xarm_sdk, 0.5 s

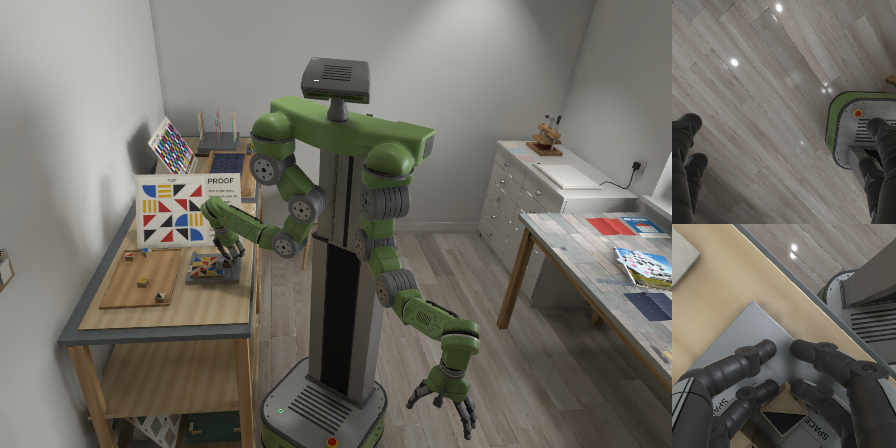R 46 -428 47, -29 3 -96, 10 99 0, 10, tips 19 -13 146, 18 13 146, -18 13 146, -18 -13 146. L 346 532 141, 0 0 -100, 0 -100 0, 126, tips 18 74 147, 18 -74 147, -18 -74 147, -18 74 147. Base. Camera 1140 673 1094, -74 -44 -50, -53 84 5
right.set_servo_cartesian([45.7, -428.0, 46.7, 179.9, -17.2, 174.1])
right.set_gripper_position(66)
right.move_thumb(18.6, -13.2, 146.4)
right.move_index(18.4, 12.6, 145.8)
right.move_middle(-18.4, 12.7, 145.8)
right.move_ring(-18.4, -12.5, 145.9)
left.set_servo_cartesian([346.2, 532.2, 140.6, 179.9, 0.1, 0.0])
left.set_gripper_position(850)
left.move_thumb(18.4, 74.0, 146.6)
left.move_index(18.4, -74.1, 146.5)
left.move_middle(-18.4, -74.1, 146.5)
left.move_ring(-18.4, 74.1, 146.5)
base.move(0.0, 0.0, 0.0)

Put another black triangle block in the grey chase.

right.set_servo_cartesian([89.3, -420.2, 46.4, 179.9, -17.3, 174.1])
right.set_gripper_position(87)
right.move_thumb(18.6, -14.3, 146.8)
right.move_index(18.4, 14.8, 146.4)
right.move_middle(-18.4, 14.7, 146.3)
right.move_ring(-18.4, -14.7, 146.4)
left.set_servo_cartesian([346.2, 532.2, 140.5, 180.0, 0.1, 0.0])
base.move(-0.1, 0.0, 0.0)
